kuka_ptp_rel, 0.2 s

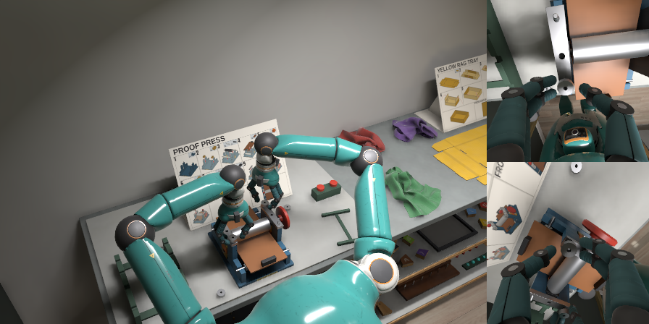R joints -36 146 86 94 -62 95 25, 476 -187 165, 0 -1 -100, -87 -49 0, 35, tips 0 -26 146, 12 25 147, -12 25 146. L joints 144 44 -81 101 -60 90 -18, 401 -21 163, -1 0 -100, -27 -96 0, 34, tips 0 26 146, 12 -25 146, -12 -25 146. Torso joints 375. Base. Camera -372 443 1177, 65 -42 -63, -54 -84 0

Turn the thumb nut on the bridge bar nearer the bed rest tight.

R: PTP_REL {A1 -2.04, A2 -0.15, A3 2.74, A4 0.30, A5 -1.10, A6 0.73, A7 -25.03}
R: GRIP(34.6)
L: PTP_REL {A1 3.21, A2 0.26, A3 -4.33, A4 -0.26, A5 2.40, A6 -2.83, A7 23.84}
L: GRIP(33.6)
